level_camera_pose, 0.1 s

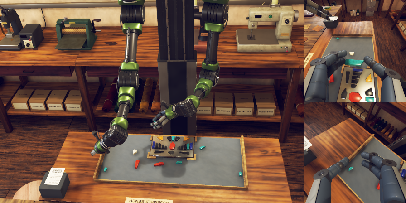R -362 1304 1336, -31 71 64, 76 -22 61, 28, tips 0 -23 146, 12 22 147, -12 22 146. L -77 1292 1496, -82 57 -3, 7 15 99, 42, tips 0 30 145, 12 -28 146, -12 -31 147. Base. Camera 2356, -4 61 79, 100 7 0
R409826584469571564576478561028t500500500i500500500m500500500 L481823624418557497507515599042t500500500i500500500m500500500 B500500500

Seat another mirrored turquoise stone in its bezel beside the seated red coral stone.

R410826584469571564576478561028i500499500 L481823624418557497507515599027t500497500m500505499
